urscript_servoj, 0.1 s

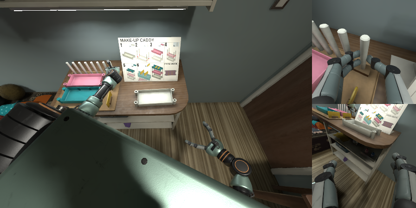R joints -24 12 108 81 -57 -9, 387 -98 37, 46 82 -35, 89 -40 23, 126, tips 0 -75 146, 12 74 147, -12 74 147. L joints 7 33 79 -23 -48 157, 584 623 79, 59 68 -44, 75 -66 0, 10, tips 0 13 145, 12 -14 146, -12 -14 146. Torso joints 711. Base. Camera 114 30 677, 47 22 -86, 43 -90 0
servoj([-0.4230, 0.2127, 1.8889, 1.4148, -0.9944, -0.1492]) # right
rq_move(0) # right
set_thumb([0.000, -0.075, 0.146]) # right
set_index([0.012, 0.074, 0.147]) # right
set_middle([-0.012, 0.074, 0.147]) # right
servoj([0.1284, 0.5834, 1.3749, -0.3947, -0.8304, 2.7369]) # left
rq_move(235) # left
set_thumb([0.000, 0.013, 0.145]) # left
set_index([0.012, -0.014, 0.146]) # left
set_middle([-0.012, -0.014, 0.146]) # left
set_torso([0.711])
set_base([0.000, 0.000, 0.0000])

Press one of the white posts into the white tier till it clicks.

servoj([0.1250, 0.5953, 1.3980, -0.3762, -0.8489, 2.7267]) # left
rq_move(255) # left
set_thumb([0.000, 0.001, 0.140]) # left
set_index([0.012, -0.004, 0.143]) # left
set_middle([-0.012, -0.004, 0.143]) # left
set_base([0.000, 0.000, -0.0004])
